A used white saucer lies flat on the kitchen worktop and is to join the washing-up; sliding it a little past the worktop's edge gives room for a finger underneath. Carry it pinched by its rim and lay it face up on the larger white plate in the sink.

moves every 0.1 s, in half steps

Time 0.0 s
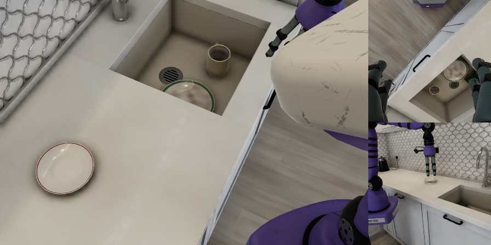C558 R568662398500600500405500468126t518426647i518574647m482574647r482426647e587587318

hold
R488502495t500506500i500494500m500494500r500506500
R469506489500502500500t500512500i500489500m500489500r500511500
R447510483500506500500t500511500i500489500m500489500r500511500
R432514478500508500500t500509499i500490499m500490499r500510499
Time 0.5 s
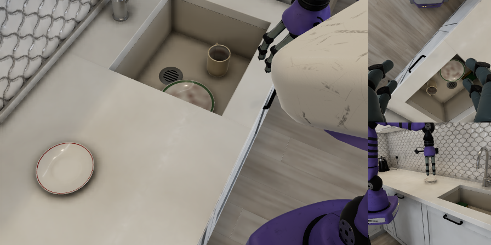C558 R559664395500600500404500471108t518438647i518562647m482562647r482438647e586587318

R420516475500508500500t500506500i500489500m500489500r500511500
R414518472500508500500t500505500i500489500m500489500r500511500
R412520472500508500500t500505500i500488500m500488500r500512500
R412522470500508502500t500507500i500489500m500489500r500511500
R412522470500508502500t500508500i500489500m500489500r500511500
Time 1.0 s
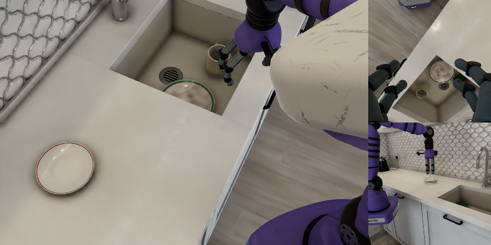C558 R535670388500600500402500478080t518448647i518545647m482545647r482455647e581587320

R412522472500508500500t500508500i500488500m500488500r500512500
R410522472500508500500t500509500i500488500m500488500r500512500
R412524472500508502500t500509500i500495500m500495500r500505500
R412524472500508502500t500509500i500495500m500495500r500505500
R412526472500508502500t500511500
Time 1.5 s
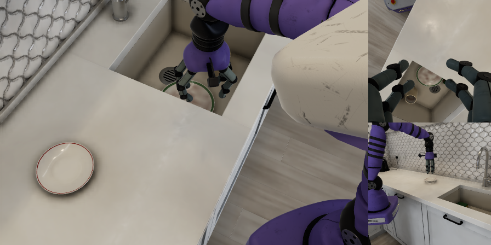C558 R510676380500600500401500486054t518462647i518533647m482533647r482467647e572590328

R412528470500508502500t500504499i500491498m500491498r500509498
R412526470500508500500t500513497i500478494m500478494r500522494
R412528472500508500500t500502500i500498500m500498500r500502500
R412530472500508502500i500508502m500508502r500492502
R412530472500508502500i500512503m500512503r500488503
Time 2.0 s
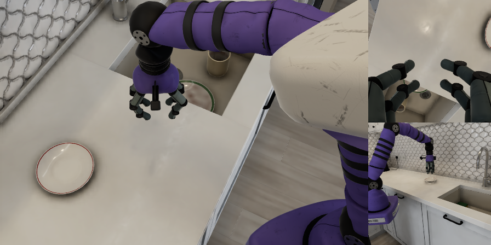C558 R485684373500600500400500494042t518469646i518527646m482527646r482473646e558597335

R412530470500508502500
R412532472502508500500
R412532472502508500500
R412532470500508502500
R412534472500508502500
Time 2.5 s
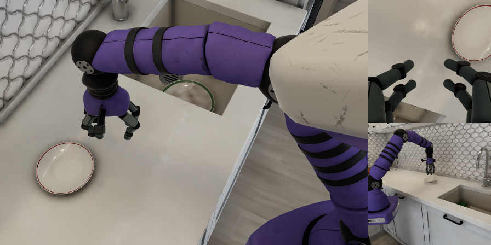C558 R461693365501600500400501502046t518469647i518531647m482531647r482469647e538609339

R412534472500508502500
R412536470500508502500
R414536472500508502500
R418536475502506500500
R430530478502506500500
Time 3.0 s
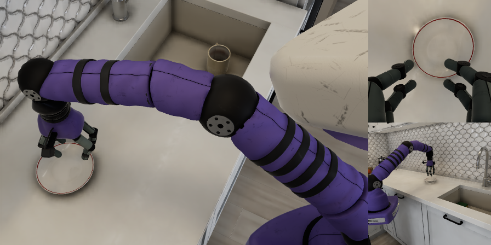C558 R437704357501600500400501509046t518469647i518531647m482531647r482469647e518628337

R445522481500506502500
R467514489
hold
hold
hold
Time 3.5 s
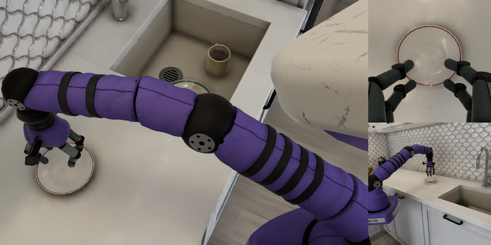C558 R431706355500600500401500512046t518469647i518531647m482531647r482469647e511638335

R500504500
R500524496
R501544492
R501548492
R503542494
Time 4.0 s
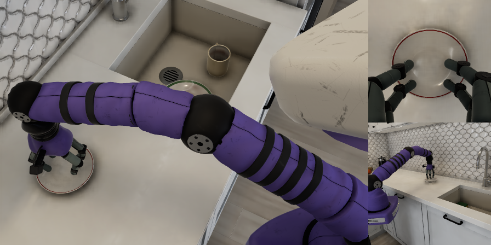C558 R431715354500600500401500512046t518469647i518531647m482531647r482469647e511639335

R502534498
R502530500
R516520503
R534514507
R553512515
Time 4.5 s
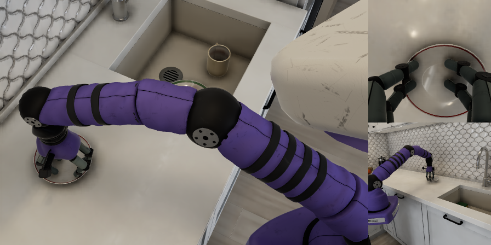C558 R435719355499600500401499512037t519477644i518531647m482531646r482470647e513636337

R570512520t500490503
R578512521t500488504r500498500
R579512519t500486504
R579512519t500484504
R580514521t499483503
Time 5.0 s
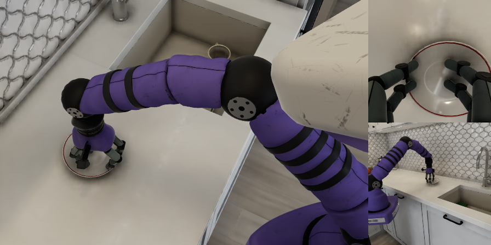C558 R454719360498600500401498512044t519471647i518531647m482531646r482472646e526621340

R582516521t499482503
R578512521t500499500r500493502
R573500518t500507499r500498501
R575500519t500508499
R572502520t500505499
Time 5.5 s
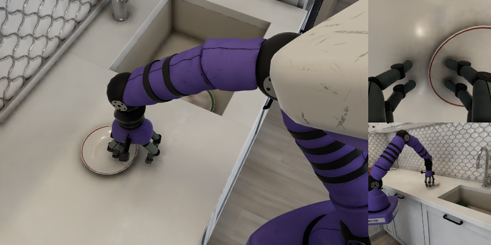C558 R475720366499600500401499511048t518468647i518531647m482532647r482469647e538610342

R570500520
R573500518m500497500
R573500518
R573502518
R570502520m500497500
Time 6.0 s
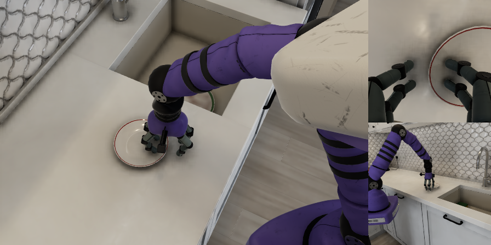C558 R495720371499600500401499511047t518469647i518532647m482531647r482469647e550603342

R572500520
R573500518
R571502518
R570502520
R572500520m500498499
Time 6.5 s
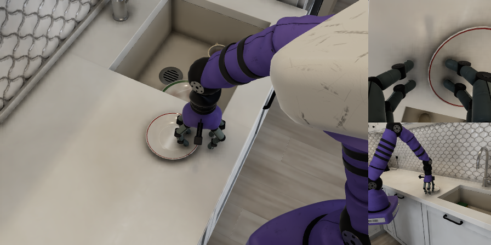C558 R515720376499600500401499511047t518469647i518532647m482530647r482469647e561598342

R572500520m500499499
R571500518
R569500518
R568500520
R565500518
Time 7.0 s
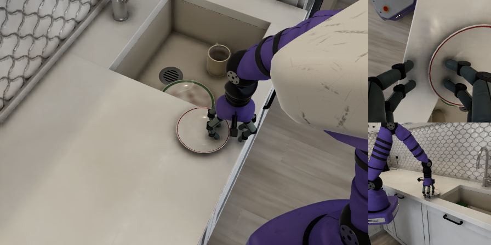C558 R534720381499600500401499511046t518469647i518531647m482531646r482469647e571595341

R549500514m500499501
R533498509
R522480502502500504500m500500501
R520462496501500510500m500499500
R535466493502500520500
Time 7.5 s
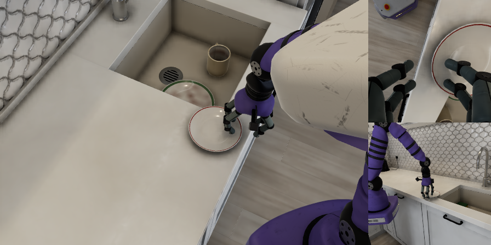C558 R543715382493600501401493511046t518469647i518531647m482530647r482469647e578592336

R547482492502500528500t500503500i500497500m500496500r500503500
R553492495501500530500t500509500i500491500m500491500r500509500
R549500496503500530500t500512500i500488500m500488500r500513500
R536508497503500530500t500504499i500493498m500493498r500507498
R526516496503500530500t500513496i500480493m500480493r500520493
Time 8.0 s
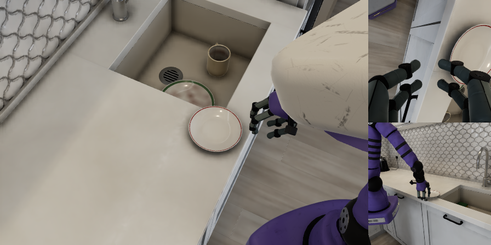C558 R554715380465594504407465511025t518479646i518520646m482519646r482480646e590589330

R516522497503500532500t500503500i500497500m500498500r500503500
R508526501505500531500t500509498i500489497m500489497r500511497
R496526504504500526500t500497502i500506503m500507503r500494503
R484524503502498520500e542526550
R486516501503498512500e521516530
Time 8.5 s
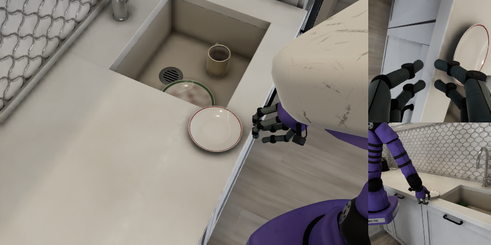C558 R553721381443582506418443509017t518483646i518516646m482516646r482484646e604595342

R496504500502500504500e507506509
hold
hold
R492476501499498488500t500497500i500503500m500503500r500497500
R482452500498496476500t500491500i500509500m500509500r500491500
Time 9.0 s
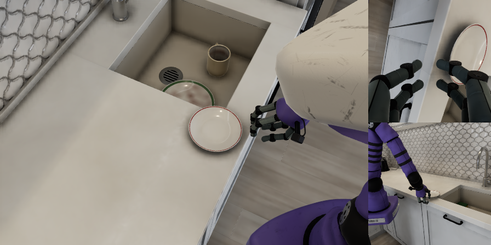C558 R552718381448585505415448509023t518480647i518519646m482519646r482481646e601594340

R468450499497494470500t500488500i500513500m500513500r500487500
R460460502497496470500m500510500
R447476505497496468500
R436492502499496468500
R432502502499496468500
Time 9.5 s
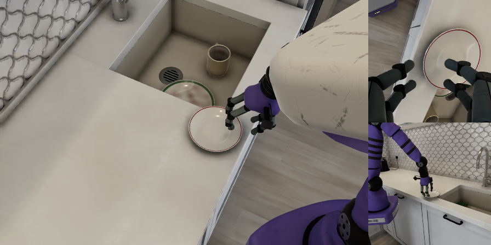C558 R539711382476597501403476505045t518470647i518531646m482531646r482469646e585590331

R430504502499496468500
R434508502499498470500
R446512503498498474500
R464522503500498482500
R478530500501500490500
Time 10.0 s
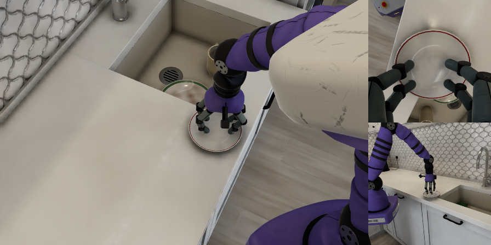C558 R525715382499600500400499503046t518470647i518531646m482531646r482469646e570595340

R490532499
R500530498
R519518492
R534506483
R544500478
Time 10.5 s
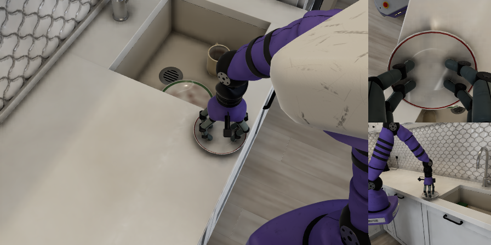C558 R529720380500600500400500503044t518471646i518531646m482531646r482469646e569596342

R546500478t501498500
R544500478
R540498481t501496501
R527480490500500504500t500496501
R522464500501500510500
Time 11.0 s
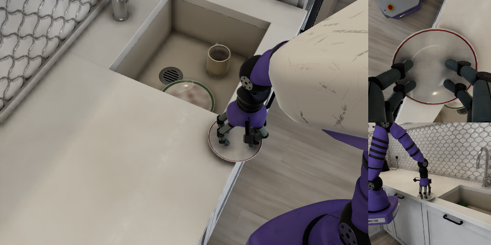C558 R539717376497600500400497503047t519468647i518531646m482531646r482469646e575592336

R536468501501500516500t499500500
R554482501500500522500t500503500i500498500m500498500r500502500
R558496499500500528500t500509500i500492500m500492500r500508500
R552506499499498530500t500512500i500488500m500489500r500512500
R536520501502498528500t500506500i500495500m500496500r500504500
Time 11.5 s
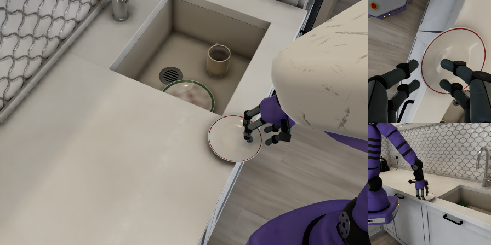C558 R551715375476597500403476503033t519476647i518525646m482524646r482476646e587589328

R518530502502500528500t500508497i500488497m500488497r500512497
R500530500500500526500t500503500i500498500m500498500r500502500
R488524501500500522500t500504499i500495499m500496499r500505499
R488514501501500512500t500513495i500482493m500483493r500518493
Rt500502500i500498500m500498500r500502500
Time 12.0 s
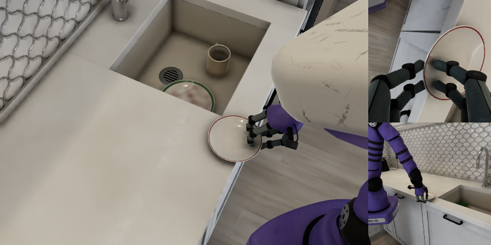C558 R550721376456590501410456503006t518488643i518510643m482512643r482490643e595592339

Rt500508498i500488496m500488496r500512496
Rt500493503i500509504m500507504r500491504
Rt500497502i500507503r500493503
R498500498t500505498i500492497m500492497r500509497
R496500498t500520491i500473486m500473486r500528486
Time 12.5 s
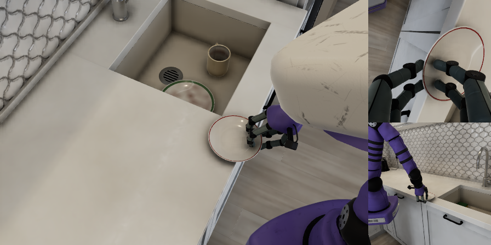C558 R550721376456590501410456503011t518486645i518513645m482514646r482486646e595592339

R494498497t500499501i500501501m500500501r500500501
R494498497t500501500i500497500m500496500r500504499
R496498498t500513494i500483492m500482492r500520490
R498496500t500523487i500469481m500468480r500533479
R500496500t500524486i500468479m500467478r500535477
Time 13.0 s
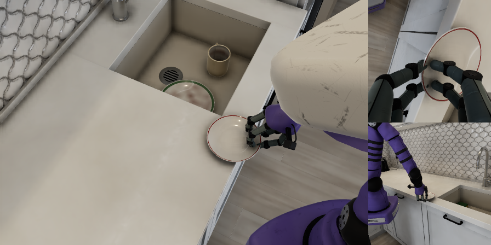C558 R549720375456590501410456503002t519491644i518509644m482510644r482491645e595592338

R500494500500500500500
R498484502t500521487r500533478
R492470501i500468479m500467478
R486454503t500519489r500531479
R481440506
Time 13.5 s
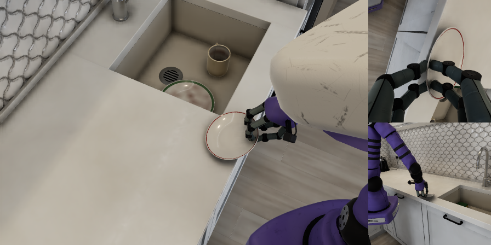C558 R546711376455589501411455503000t519494642i518507643m482508644r482495643e592589330

R479434506m500467477r500528481
R479434506
R484444505t500516491i500469479r500526484
R488458505
R494478503
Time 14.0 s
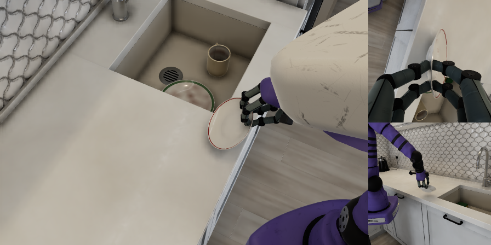C558 R542697377456590501410456503000t519495642i518507644m482508644r482496642e587587316

hold
R500498500
hold
R500498504
R492500519500494500500
R484500541500490500500t500515492i500468478m500467476r500525485
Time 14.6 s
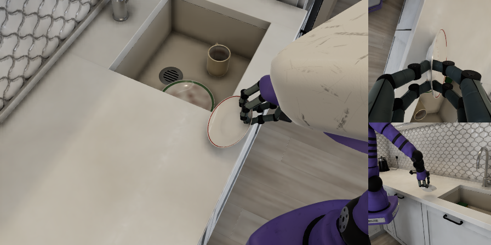C558 R542697378456590501410456502000t519495642i518507644m482508644r482496642e588587318

R474500566500486502500
R466498585500484502500
R461498595500480500500
R461500597502480500500
R461500597502480500500
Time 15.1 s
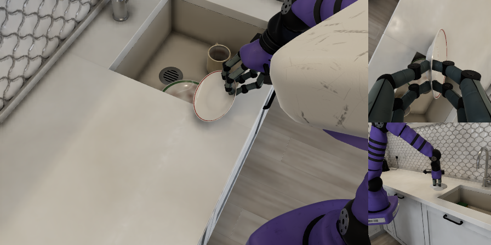C558 R532697402457590493411456486000t519495642i518507644m482508644r482496642e590594344

R461498599502480502500
R459500599502480502500i500468477m500466475r500524486
R459504597500480500500
R460516593500480500500
R460532587502480502500
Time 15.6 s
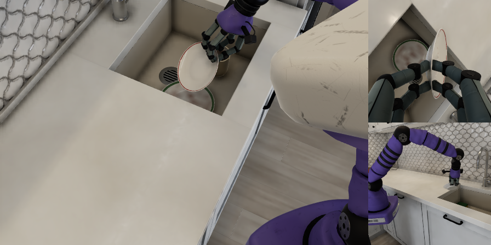C558 R521699429459590484416456469000t519495642i518507644m482508644r482495642e584613371

R464550571502484502500
R469568551502488500500
R477580528502490500500
R483588511502494502500
R488588499502496502500t500514493m500466474r500524487
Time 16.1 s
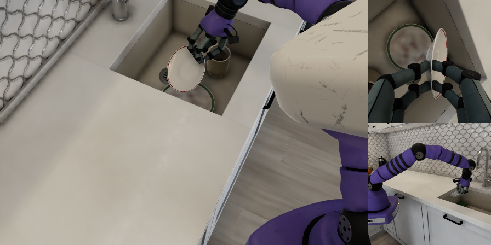C558 R514719441461590479420456459000t519495642i518507644m482508644r482495642e576634386

R490586495
R492570497502498500500
R494550497
R498524498
hold
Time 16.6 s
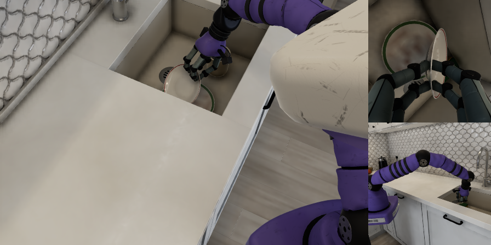C558 R512736440462590479421456457000t519494642i518507644m482508644r482495642e575643390

hold
R500498500
R500504500m500466473r500524487
R498528500
R496552500
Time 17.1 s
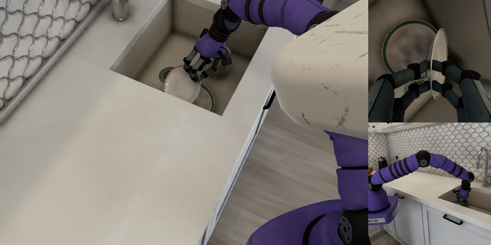C558 R512738440462590479421456457000t519494642i518507644m482508644r482495642e574644390

R496562500
R498558500
R504546504
R509534507
R515530507
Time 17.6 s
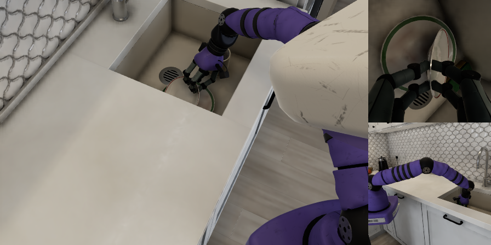C558 R512753441461590479421456457000t519494643i518507644m482507643r482495642e574654394

R515530507
R512532505
R508532503t499514493i500471479m500468475r500523488
R506530503503500494500t499512494i500474482m500471478r500521490
R506526503507500487500t500509496i500480488m500478486r500516493
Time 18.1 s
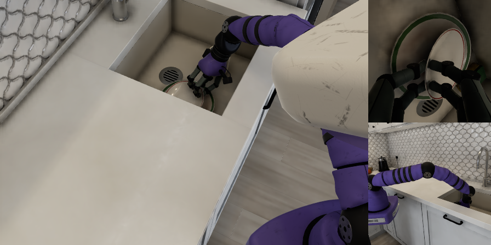C558 R515761443462590480421457457000t518492644i518506643m482506642r482492645e574660395

R506524503509498485500t500504498i500493497m500493497r500507497
R506522503507500487500t500502498i500501500m500502501r500503498
R508518503505500488500t500502498i500501500m500503501r500503498
R506512503t500504498m500501501r500505497
R506506505502500496500t500503498i500499500m500501501r500504498
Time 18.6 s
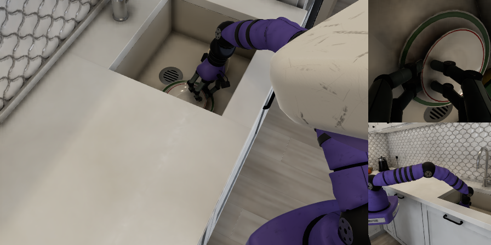C558 R517767444472595484417468454005t519488645i518509644m482509643r482488646e569661394

R508500505t500501498i500501500m500502500r500501498
R506494503t500495499i500508501m500508502r500495499
R508492503t500496500i500508502m500508502
R508490505502500498500t500491502i500512502m500512503r500490501
R506488505502500496500m500508502r500490501
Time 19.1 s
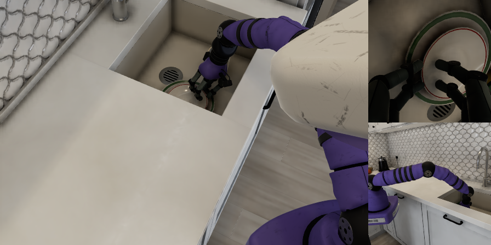C558 R519766445473595485417469454019t519482645i518518646m482518645r482482645e570659394

R504492502i500505501r500493501
Rr500498501
hold
hold
R498476498t500496500i500503500m500503500r500498500
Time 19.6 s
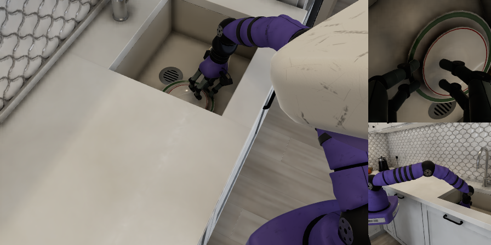C558 R520765445474596486416471454029t519477646i518523647m482523647r482477647e570659394

R500452498
R500438500t500492500i500508500m500508500r500492500
R500432500t500492500i500508500m500508500r500492500
R500418500r500493500
R502406500
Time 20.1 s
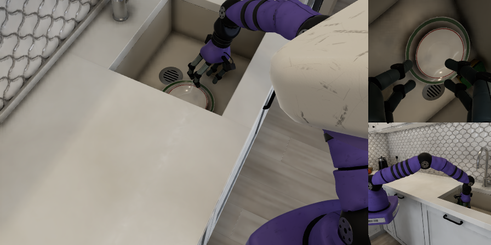C558 R520745446474596486416471454049t519467646i518532647m482532647r482468647e571647391

R500400500e500444476
R498404500i500501500m500501500
R498422500
R502446500
R500472500
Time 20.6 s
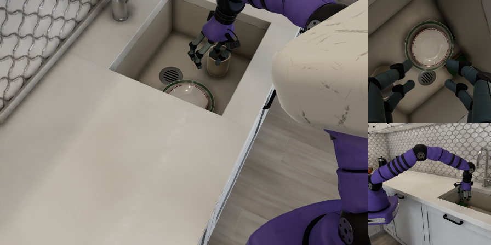C558 R520724445474596486416471454050t519467646i518533647m482533647r482467647e572635385

hold
R500500500
hold
hold
hold
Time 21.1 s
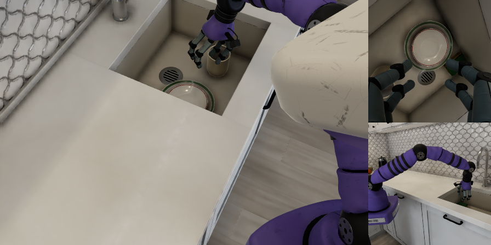C558 R520724445474596486416471454050t519467646i518533647m482533647r482467647e572634385

hold
hold
hold
hold
hold
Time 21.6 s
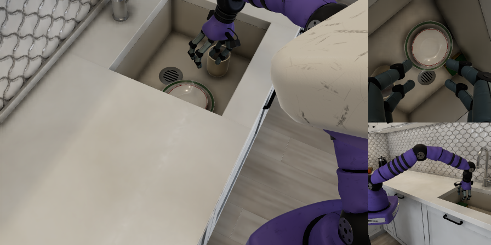C558 R520724445474596486416471454050t519467646i518533647m482533647r482467647e572634385

done
